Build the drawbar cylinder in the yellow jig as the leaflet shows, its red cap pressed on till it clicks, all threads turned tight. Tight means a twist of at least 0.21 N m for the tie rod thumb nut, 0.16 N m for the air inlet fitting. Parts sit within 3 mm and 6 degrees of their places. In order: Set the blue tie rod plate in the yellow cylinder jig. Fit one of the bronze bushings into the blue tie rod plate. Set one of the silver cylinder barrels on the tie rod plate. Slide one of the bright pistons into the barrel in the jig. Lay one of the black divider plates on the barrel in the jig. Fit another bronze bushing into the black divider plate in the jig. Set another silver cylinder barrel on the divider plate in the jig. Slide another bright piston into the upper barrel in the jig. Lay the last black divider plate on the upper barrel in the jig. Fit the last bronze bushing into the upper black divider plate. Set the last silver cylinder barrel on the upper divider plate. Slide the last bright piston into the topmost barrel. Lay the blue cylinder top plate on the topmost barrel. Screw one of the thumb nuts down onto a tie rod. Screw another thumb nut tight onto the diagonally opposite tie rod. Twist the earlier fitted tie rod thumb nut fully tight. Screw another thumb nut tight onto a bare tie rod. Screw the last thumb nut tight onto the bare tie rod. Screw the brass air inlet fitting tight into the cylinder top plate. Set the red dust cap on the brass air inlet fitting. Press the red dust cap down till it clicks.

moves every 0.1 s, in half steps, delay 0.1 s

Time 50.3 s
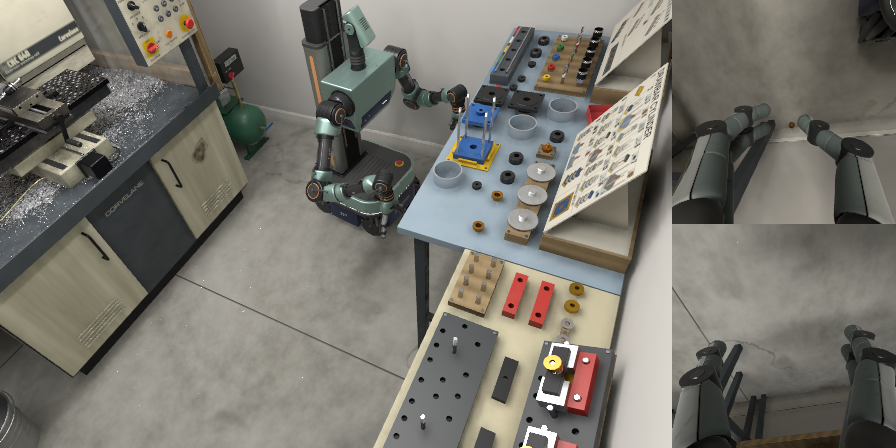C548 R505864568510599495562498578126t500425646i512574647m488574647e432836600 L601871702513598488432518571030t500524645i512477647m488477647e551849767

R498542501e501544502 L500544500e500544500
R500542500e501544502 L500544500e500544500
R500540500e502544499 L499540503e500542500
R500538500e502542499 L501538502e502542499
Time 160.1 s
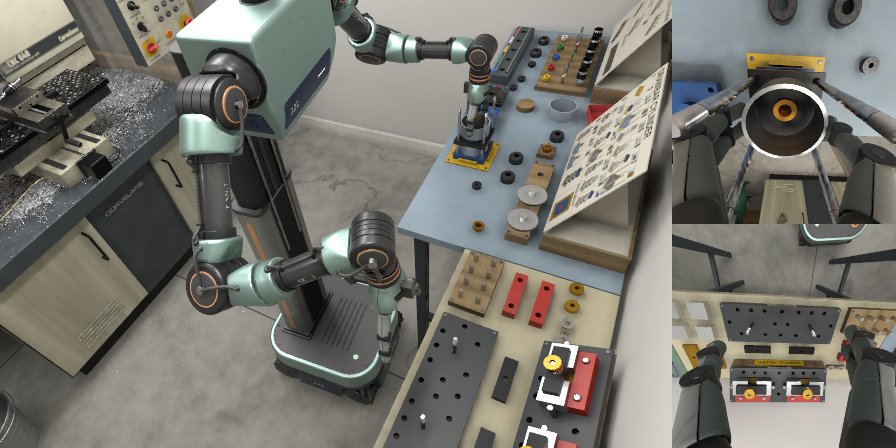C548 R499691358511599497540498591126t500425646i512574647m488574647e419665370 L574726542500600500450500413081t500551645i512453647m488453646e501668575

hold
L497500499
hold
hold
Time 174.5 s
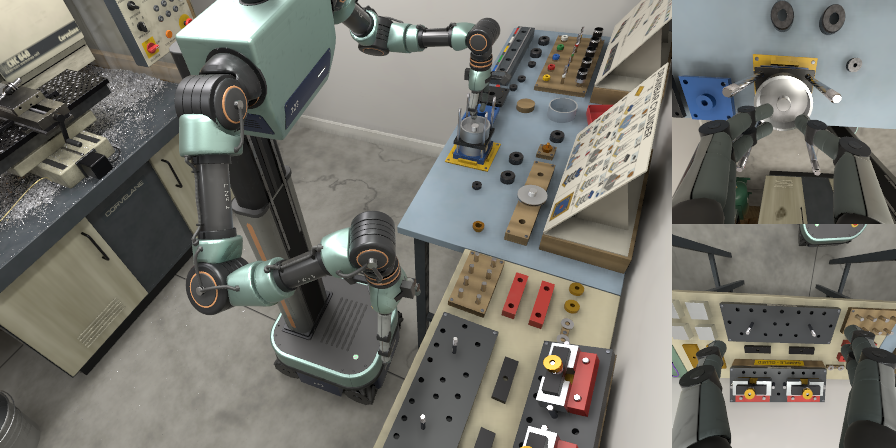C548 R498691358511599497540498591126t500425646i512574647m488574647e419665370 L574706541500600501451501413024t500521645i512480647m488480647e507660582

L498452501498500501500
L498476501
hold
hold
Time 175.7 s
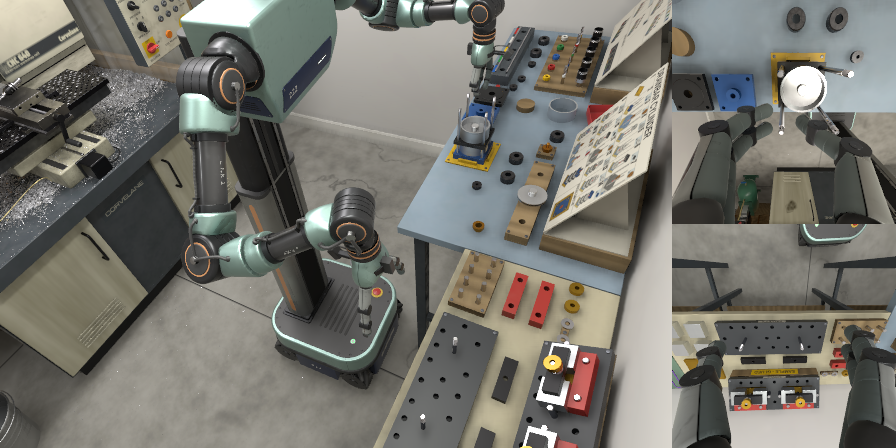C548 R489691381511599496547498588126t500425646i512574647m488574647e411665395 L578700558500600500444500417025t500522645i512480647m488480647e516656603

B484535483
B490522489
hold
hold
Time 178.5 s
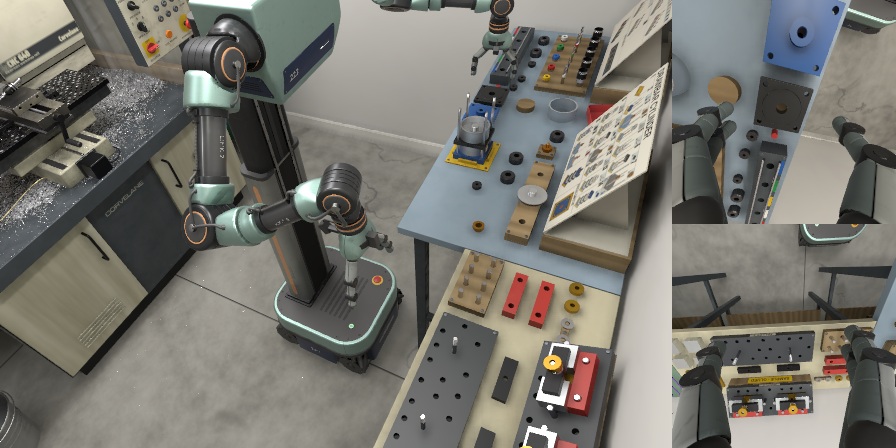C548 R486691387511599496550498587126t500425646i512574647m488574647e409665406 L602725605499600499408499540109t500564645i512437647m488438646e525651612

L508556521502522499500
L501542506
L498524501501502497500
L497506499501502497500
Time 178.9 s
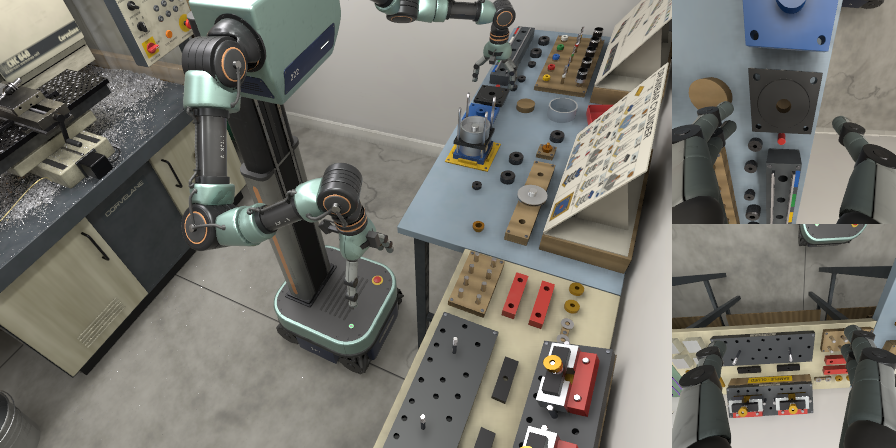C548 R486691387511599496550498587126t500425646i512574647m488574647e409665406 L604735608500600500413500549109t500564645i512437647m488438646e527655606

hold
hold
hold
hold
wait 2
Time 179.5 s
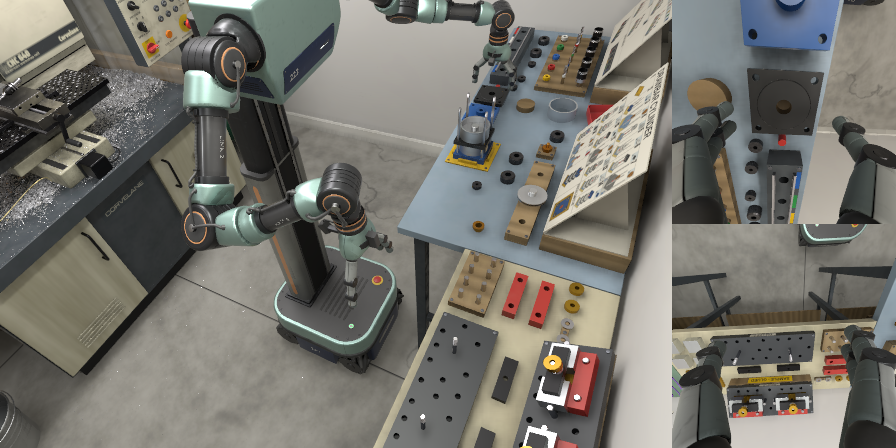C548 R486691387511599496550498587126t500425646i512574647m488574647e409665407 L604735608500600500413500550109t500564645i512437647m488438646e527655606

L498512501
L498530501
L499544498
L499548498
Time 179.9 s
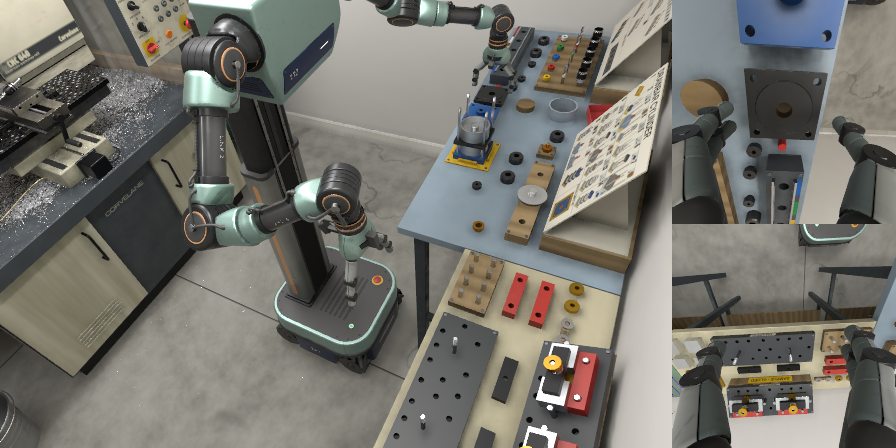C548 R486691387511599496550498587126t500425646i512574647m488574647e409665406 L604740608500600500413500549109t500564645i512437647m488438646e528656602

L499542498
L497526499
L497510502
hold
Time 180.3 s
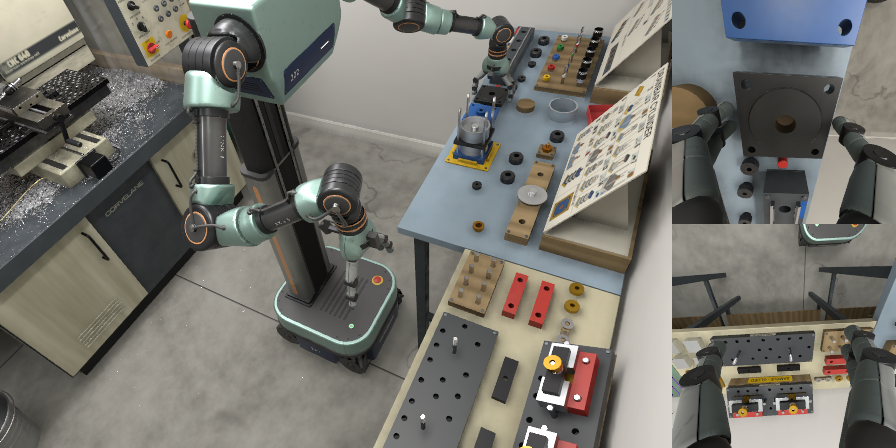C548 R486691387511599496550498587126t500425646i512574647m488574647e409665406 L604747608500600500413500550109t500564645i512437647m488438646e531658597

hold
L497498499
Lt500493500i500504500m500505500
Lt500486500i500512500m500513500
Li500512500m500513500
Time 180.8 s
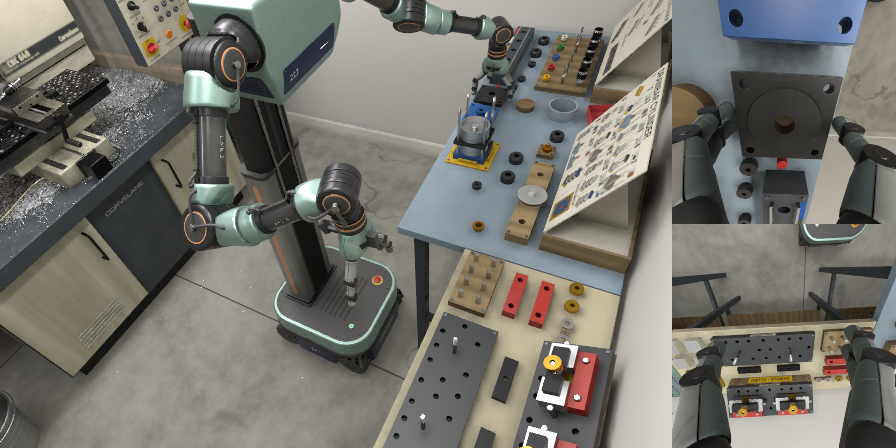C548 R486691387511599496550498587126t500425646i512574647m488574647e409665407 L604747608500600500413500550103t500560645i512440647m488440646e531658597

Lt500502500i500511500m500504500
Lt500490502i500508501m500510501
Lt500474501i500517501m500520501
Lt500460497i500525500m500528499
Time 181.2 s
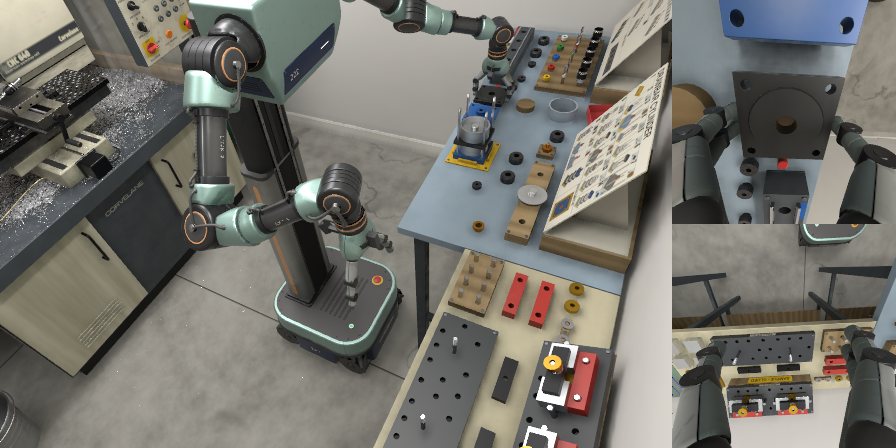C548 R486691387511599496550498587126t500425646i512574647m488574647e409665406 L604747608500600500413500550095t500558646i512446647m488446646e531658597

Li500526500
L497494499t500460494i500530498m500532497
L498480501
L497462499t500461495
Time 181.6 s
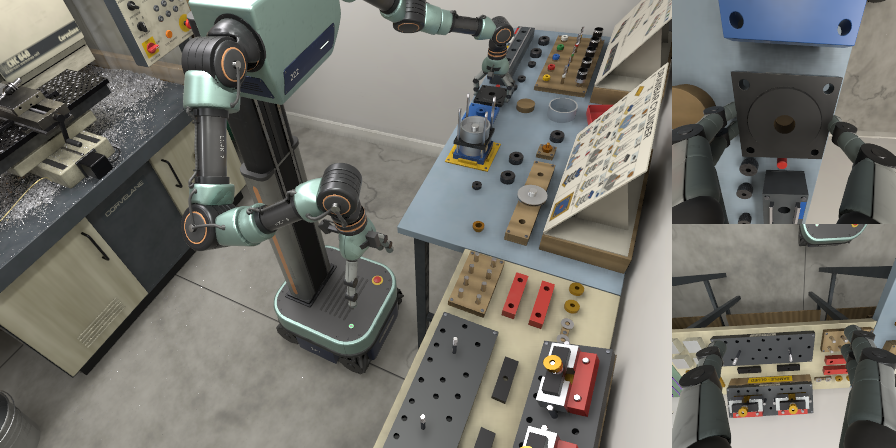C548 R486691387511599496550498587126t500425646i512574647m488574647e409665406 L604745608500600500413500549093t500556646i512446647m488446646e530658598

L490442487500498500500
L477426469500494500500
L465422453500492500500
L456422442500490500500
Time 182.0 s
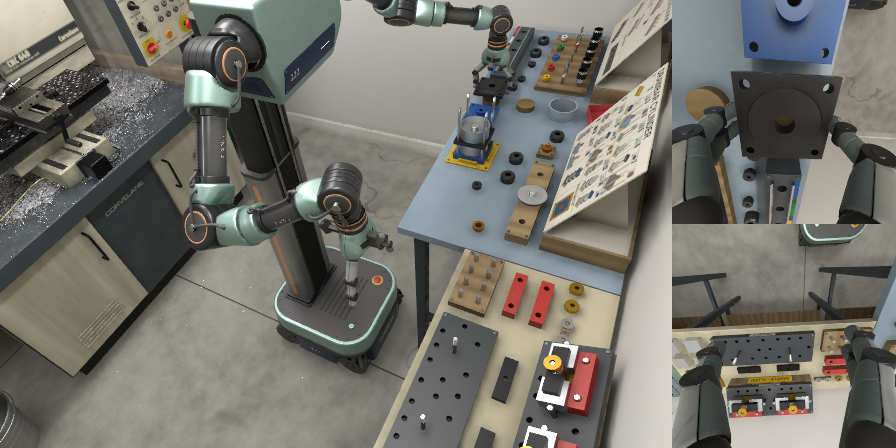C548 R486691387511599496550498587126t500425646i512574647m488574647e409665406 L599731601500600500411500546093t500556646i512446647m488446646e523655610

L453422437500490500500
L454420435497490499500
L455422436498490501500
L454420435498488501500
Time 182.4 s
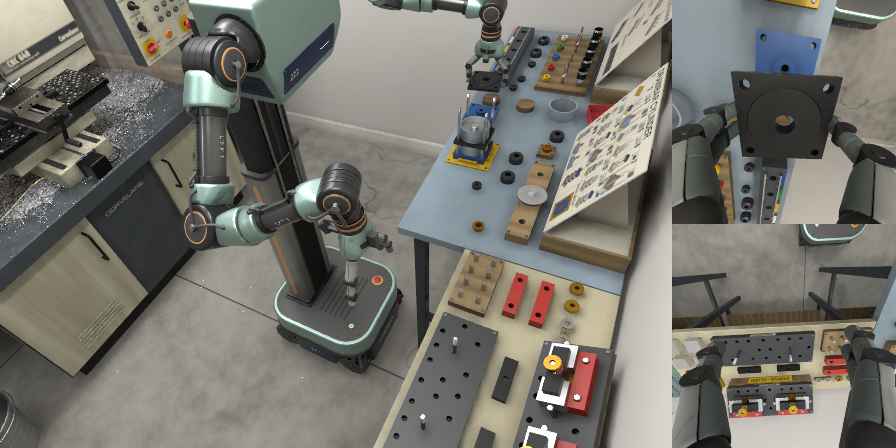C548 R486691387511599496550498587126t500425646i512574647m488574647e409665407 L591717589500600500408500540093t500556646i512446647m488446646e518646621

L453422437500488500500
L456424438500490500500
L460430445498490501500
L466442455498492501500
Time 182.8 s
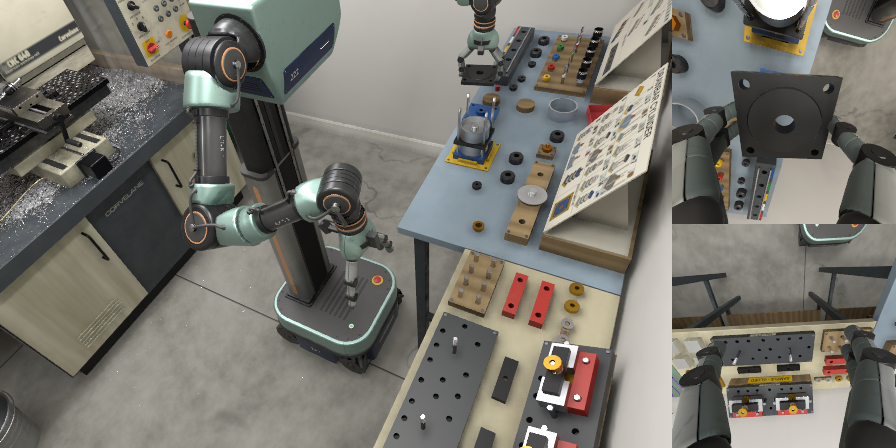C548 R486691387511599496550498587126t500425646i512574647m488574647e409665407 L581701574500600500405500532093t500556646i512446647m488446646e520636626

L478468471
L488490484500496500500
L494500494
hold
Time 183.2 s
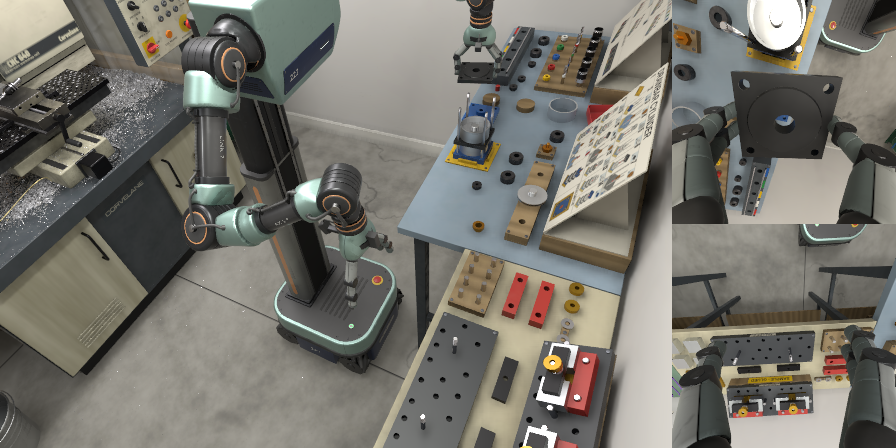C548 R486691387511599496550498587126t500425646i512574647m488574647e409665407 L579699571500600500405500530093t500556646i512446647m488446646e520637625

hold
B499500499
B496500489
B490499472
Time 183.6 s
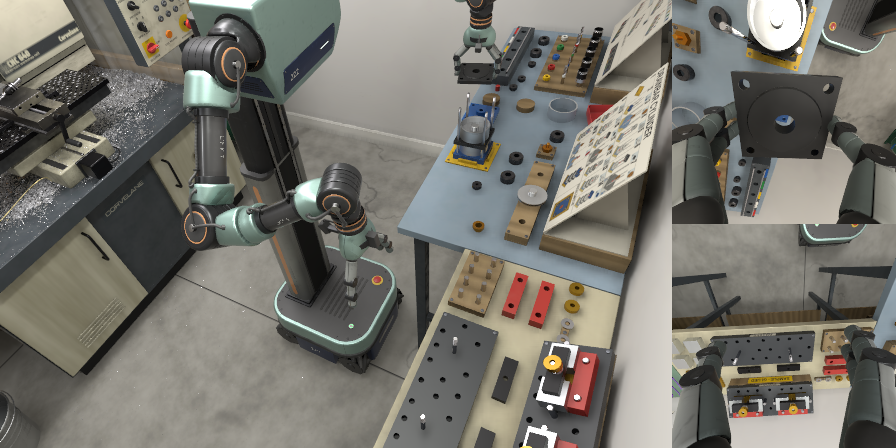C548 R483692386511599496552498586126t500425646i512574647m488574647e407665407 L579699569500600500405500532093t500556646i512446647m488446646e521637624

B484499455
B480498446
B480498445
B484499455
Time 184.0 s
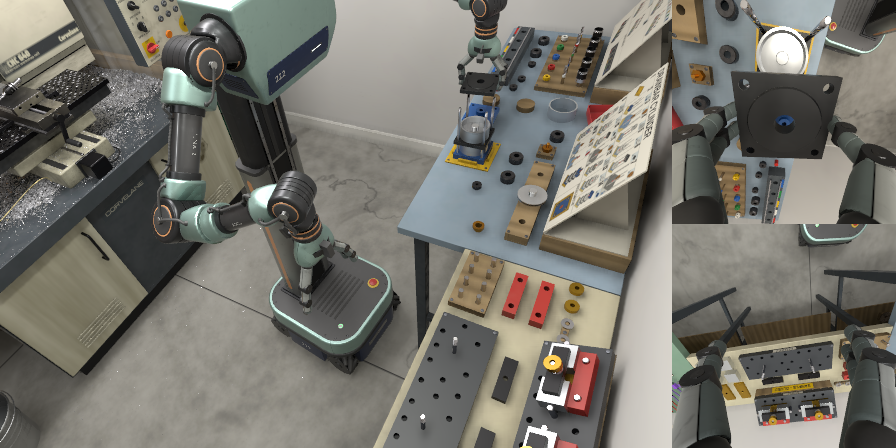C548 R457691384510599494563498578126t500425646i512574647m488574647e383664416 L577699552500600500410500544093t500556646i512446647m488446646e528636614

B490499471
L507502500498500501500
hold
hold
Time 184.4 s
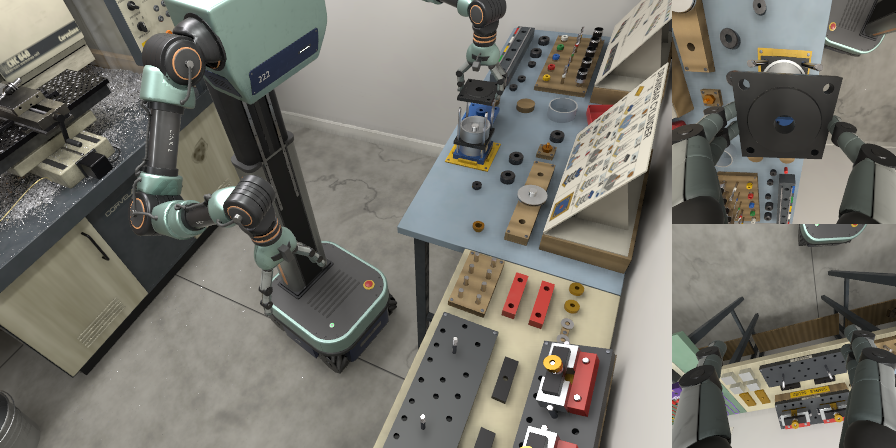C548 R448691385510599494567498575126t500425646i512574647m488574647e376665420 L577699546500600500413500549093t500556646i512446647m488446646e531637610

hold
L492492502
hold
hold
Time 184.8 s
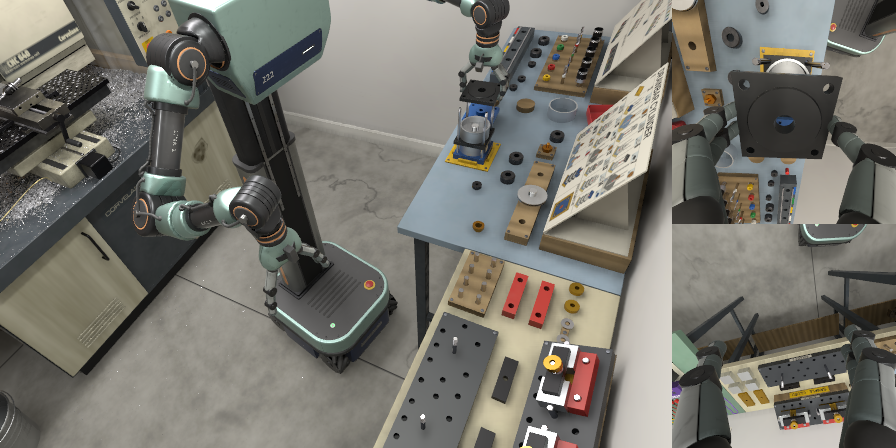C548 R448691384510599494567498575126t500425646i512574647m488574647e376665420 L577699546500600500413500549093t500556646i512446647m488446646e531636611

hold
hold
hold
L497498502
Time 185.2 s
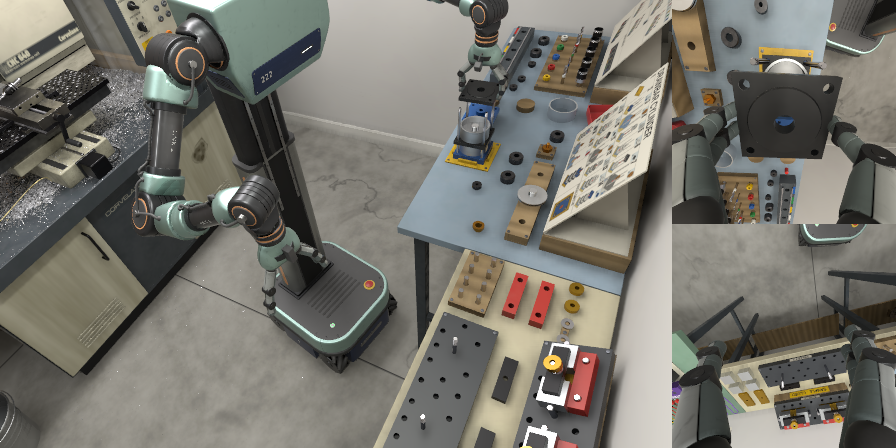C548 R449691384510599494567498575126t500425646i512574647m488574647e377665420 L577699546500600500413500549093t500556646i512446647m488446646e531637611

L494498501
L494498501
hold
hold
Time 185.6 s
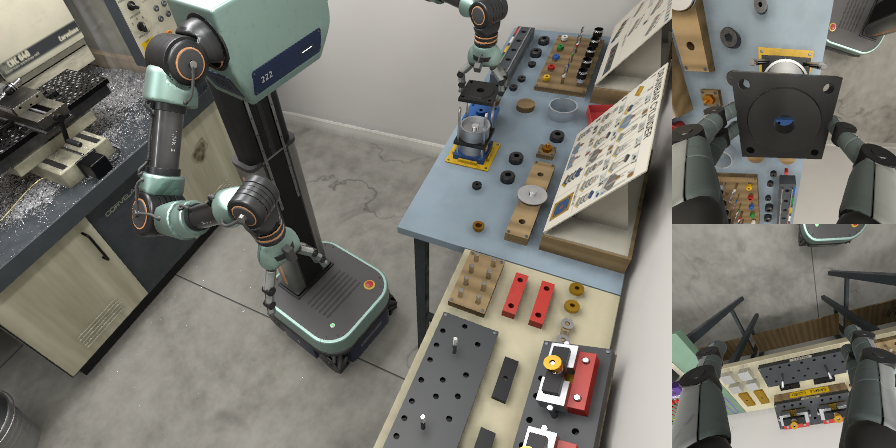C548 R448691385510599494567498575126t500425646i512574647m488574647e376665420 L577700546500600500413500549093t500556646i512446647m488446646e531637611

hold
hold
hold
hold
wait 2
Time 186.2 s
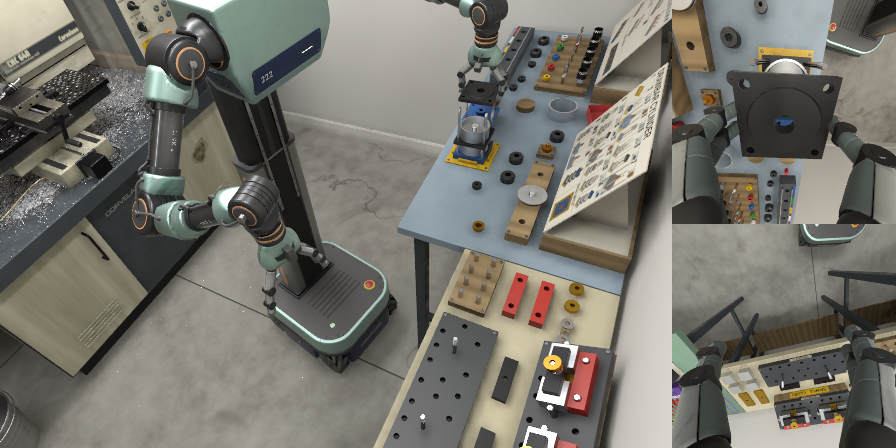C548 R448691384510599494567498575126t500425646i512574647m488574647e376665420 L577700546500600500413500549093t500556646i512446647m488446646e531637611

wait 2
L491500493
L487504487
L484506481
L485504483
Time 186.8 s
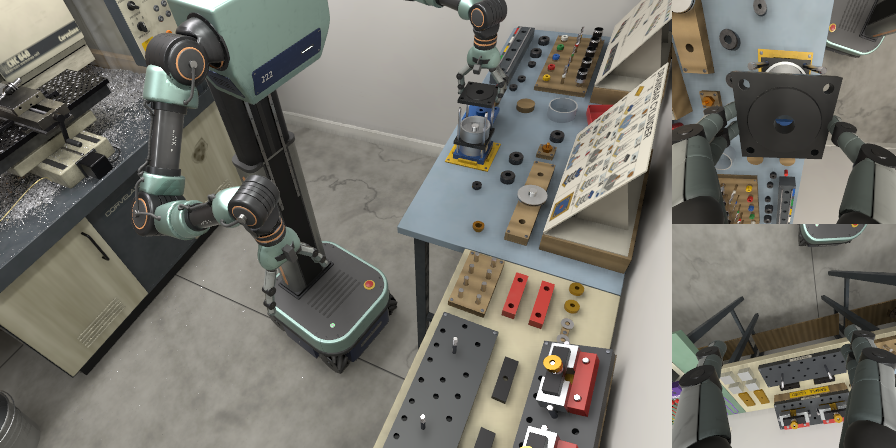C548 R448691385510599494567498575126t500425646i512574647m488574647e376665420 L575701544500600500413500549093t500556646i512446647m488446646e529643608

L489502490
L495502496
L497506502
L497512502
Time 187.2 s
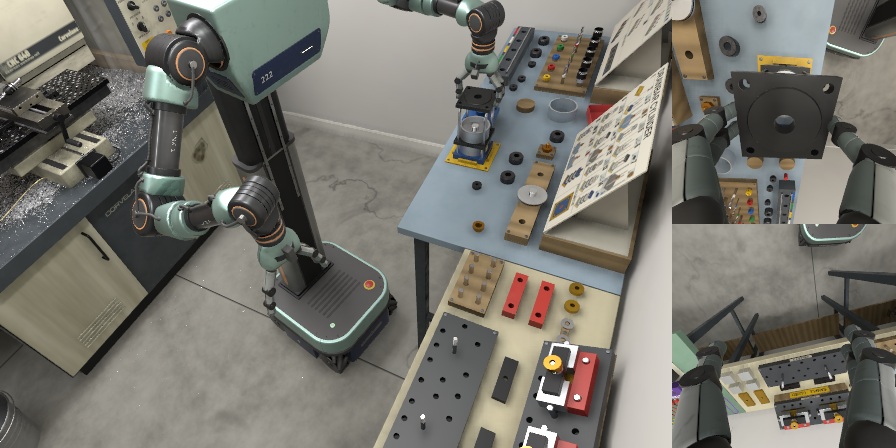C548 R448691384510599494567498575126t500425646i512574647m488574647e376665420 L574703542500600500413500549093t500556646i512446647m488446646e528647607

L497514502
L497514499
L497512499
L498508501
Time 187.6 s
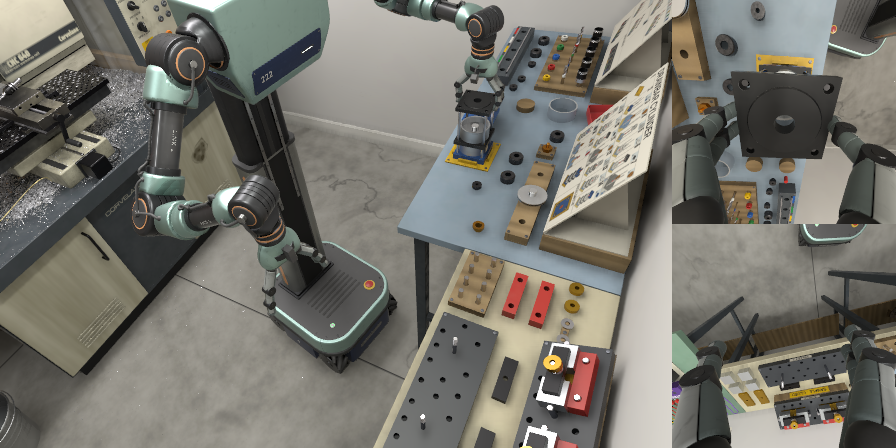C548 R448691384510599494567498575126t500425646i512574647m488574647e376665420 L574707542500600500413500549093t500556646i512446647m488446646e526650605

L497502502
hold
hold
hold
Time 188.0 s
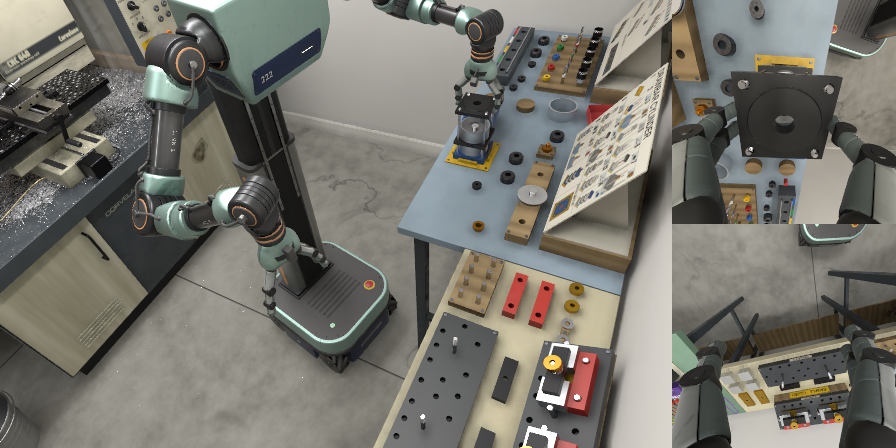C548 R448691384510599494567498575126t500425646i512574647m488574647e376665420 L574708542500600500413500549093t500556646i512446647m488446646e525651605

L498510501
L498524501
L498540501
L497548499
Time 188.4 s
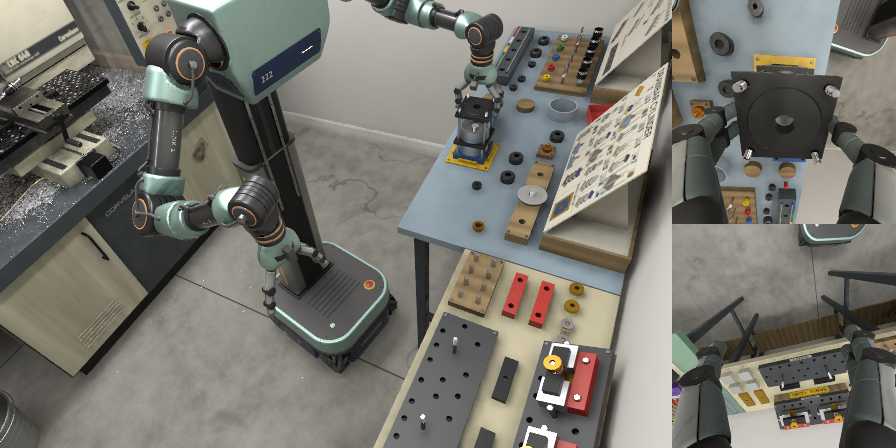C548 R448691384510599494567498575126t500425646i512574647m488574647e376665420 L574715542499600500413500549093t500556646i512446647m488446646e523655603

L496546500
L496536500
L498522501
L498512501
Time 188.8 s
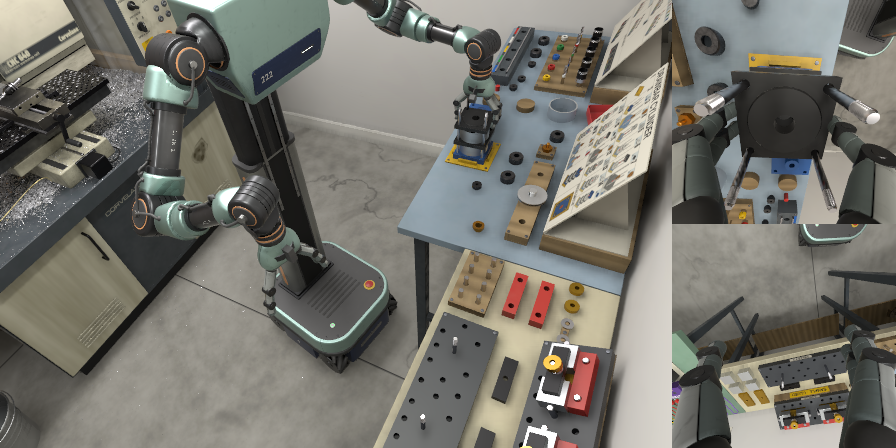C548 R448691384510599494567498575126t500425646i512574647m488574647e376665420 L574722542500600500413500549093t500556646i512446647m488446646e519661599

L498504501
hold
hold
L498500501t500471498i500523499m500525499
Lt500490501i500508501m500508501
